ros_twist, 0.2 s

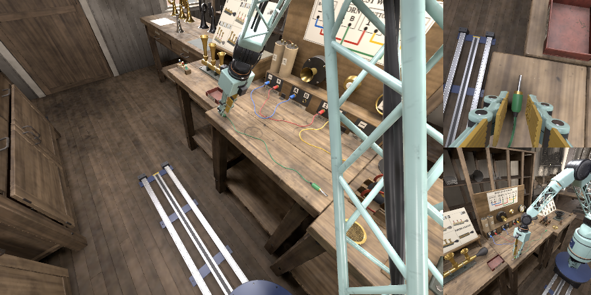R 754 505 46, 16 30 -94, 87 -49 0, 30. Camera 53 239 603, 61 25 -75, 37 -93 0

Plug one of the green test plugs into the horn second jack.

twist: {linear: {x: 0.000, y: 0.001, z: -0.060}, angular: {x: 0.00, y: 0.00, z: 0.00}}
gripper: {position: 0.030}
